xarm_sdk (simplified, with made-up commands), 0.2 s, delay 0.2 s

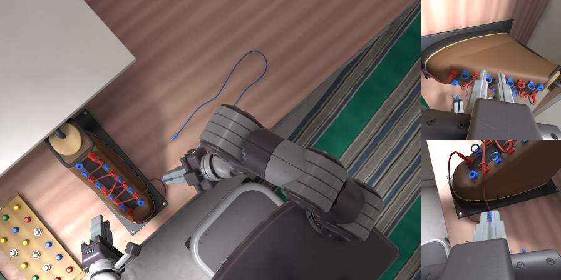R 371 17 941, 45 65 -61, 89 -29 35, 5. L 406 206 1022, 65 -37 -66, 70 -5 71, 16. Base. Camera 258 -5 2266, 8 -9 -99, -73 -69 0
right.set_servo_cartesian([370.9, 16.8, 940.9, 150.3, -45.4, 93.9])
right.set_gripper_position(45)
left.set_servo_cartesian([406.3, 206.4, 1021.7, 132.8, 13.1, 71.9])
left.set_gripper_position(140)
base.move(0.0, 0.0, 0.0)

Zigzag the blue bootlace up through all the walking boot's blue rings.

right.set_servo_cartesian([369.8, 90.3, 987.0, 130.3, -36.9, 115.6])
right.set_gripper_position(0)
left.set_servo_cartesian([383.8, 185.8, 986.3, 133.9, 9.0, 75.4])
base.move(0.2, -0.1, 0.0)
